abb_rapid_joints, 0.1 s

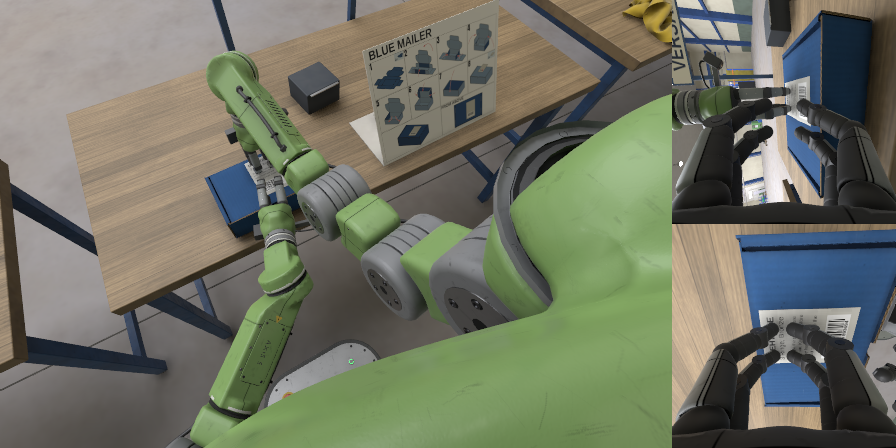R joints -9 30 28 47 47 -131 -125, 628 -112 893, 2 0 -100, -100 -3 -2, 7, tips 18 -13 148, 18 11 147, -18 11 146, -18 -13 148. L joints -50 -28 42 82 -43 -48 72, 510 -100 927, 92 -25 -29, -28 7 -96, 26, tips 18 21 147, 18 -21 147, -18 -21 147, -18 21 146. Torso joints 720. Base. Camera 88 -31 1547, 40 -22 -89, -48 -88 0
T_ROB_R: MoveAbsJ [-9.0,29.5,28.5,47.1,47.4,-131.0,-125.0], vmax, fine, tool0;
T_ROB_R: g_MoveTo 7.4;
T_ROB_R: Set_thumb [18.4,-12.8,147.6];
T_ROB_R: Set_index [18.4,10.6,146.6];
T_ROB_R: Set_middle [-18.4,10.6,146.5];
T_ROB_R: Set_ring [-18.4,-12.6,147.6];
T_ROB_L: MoveAbsJ [-50.0,-27.6,41.8,82.3,-42.8,-48.3,71.6], vmax, fine, tool0;
T_ROB_L: g_MoveTo 26.4;
T_ROB_L: Set_thumb [18.4,21.3,146.6];
T_ROB_L: Set_index [18.4,-21.1,146.8];
T_ROB_L: Set_middle [-18.4,-20.8,146.7];
T_ROB_L: Set_ring [-18.4,21.2,146.3];
Set_torso [719.9];
Set_base [0.0,0.0,0.0];

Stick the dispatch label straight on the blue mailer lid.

T_ROB_R: MoveAbsJ [-8.8,28.4,30.4,46.9,49.6,-133.7,-123.3], vmax, fine, tool0;
T_ROB_R: g_MoveTo 7.0;
T_ROB_R: Set_thumb [18.4,-12.1,147.1];
T_ROB_R: Set_index [18.4,10.5,146.5];
T_ROB_R: Set_middle [-18.4,10.5,146.3];
T_ROB_R: Set_ring [-18.4,-12.6,148.1];
T_ROB_L: MoveAbsJ [-53.6,-31.3,41.5,86.0,-44.6,-51.6,75.7], vmax, fine, tool0;
T_ROB_L: g_MoveTo 26.5;
T_ROB_L: Set_thumb [18.4,21.7,146.6];
T_ROB_L: Set_middle [-18.4,-21.1,147.0];
T_ROB_L: Set_ring [-18.4,21.1,146.7];
Set_base [-0.1,0.1,0.0];
